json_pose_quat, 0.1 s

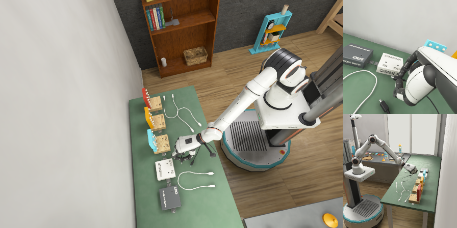R 704 379 833, 24 30 -92, 97 0 25, 0, tips 24 51 154, 26 80 157, 9 64 89, -14 61 79, -31 59 72. Base. Camera 640 627 1818, 12 -50 -86, -99 -2 -12
{"arm": {"position": [0.704, 0.379, 0.833], "rotation": [0.017, -0.679, -0.708, -0.195], "gripper": 0.000, "thumb": [0.024, 0.051, 0.154], "index": [0.026, 0.080, 0.157], "middle": [0.009, 0.064, 0.089], "ring": [-0.014, 0.061, 0.079], "little": [-0.031, 0.059, 0.072]}, "base": [0.000, 0.000, 0.000]}

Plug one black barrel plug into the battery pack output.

{"arm": {"position": [0.710, 0.396, 0.843], "rotation": [-0.031, -0.621, -0.758, -0.197], "thumb": [0.027, 0.069, 0.145], "index": [0.030, 0.061, 0.146], "little": [-0.030, 0.059, 0.073]}}
